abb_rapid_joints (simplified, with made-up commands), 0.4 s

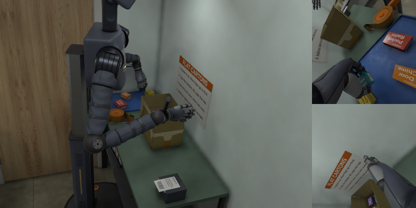R joints -11 33 -19 125 67 -30 63, 410 -47 383, 3 100 -4, 95 -4 -32, 30, tips 56 104 74, 27 143 97, 4 154 102, -18 145 98, -40 125 83. L joints -26 45 35 57 84 -78 -135, 205 644 115, 14 23 -96, -31 93 18, 34, tips 16 -20 124, 21 -70 125, 4 -68 125, -12 -66 122, -28 -65 109. Torso joints 929. Base. Camera 224 -1395 1153, 5 87 -50, 100 -1 8
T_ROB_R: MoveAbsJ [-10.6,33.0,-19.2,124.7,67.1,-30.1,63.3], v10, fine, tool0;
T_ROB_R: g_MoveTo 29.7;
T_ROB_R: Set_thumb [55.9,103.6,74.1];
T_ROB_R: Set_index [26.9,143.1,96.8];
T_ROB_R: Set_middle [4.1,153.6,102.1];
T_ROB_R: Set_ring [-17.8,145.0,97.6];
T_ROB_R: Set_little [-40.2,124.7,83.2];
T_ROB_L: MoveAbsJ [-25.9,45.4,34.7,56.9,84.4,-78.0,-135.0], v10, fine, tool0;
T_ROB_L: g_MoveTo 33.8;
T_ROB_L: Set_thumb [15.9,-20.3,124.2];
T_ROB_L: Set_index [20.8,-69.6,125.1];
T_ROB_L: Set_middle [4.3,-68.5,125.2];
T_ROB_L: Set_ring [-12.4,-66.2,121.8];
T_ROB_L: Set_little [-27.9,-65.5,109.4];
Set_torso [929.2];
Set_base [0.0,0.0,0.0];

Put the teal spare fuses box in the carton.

T_ROB_R: MoveAbsJ [-10.5,33.0,-19.2,124.7,67.0,-30.2,63.4], v10, fine, tool0;
T_ROB_R: Set_thumb [56.5,104.0,74.4];
T_ROB_R: Set_index [27.0,143.0,96.8];
T_ROB_R: Set_middle [3.9,153.6,102.1];
T_ROB_R: Set_ring [-17.8,144.9,97.6];
T_ROB_R: Set_little [-40.2,124.9,83.2];
T_ROB_L: MoveAbsJ [-33.8,41.7,40.7,79.3,88.7,-83.6,-119.4], v300, fine, tool0;
T_ROB_L: g_MoveTo 19.1;
T_ROB_L: Set_thumb [15.1,-34.5,121.2];
T_ROB_L: Set_index [20.7,-62.6,123.8];
T_ROB_L: Set_middle [4.1,-64.2,123.7];
T_ROB_L: Set_ring [-12.1,-63.7,121.2];
T_ROB_L: Set_little [-27.7,-65.9,109.4];
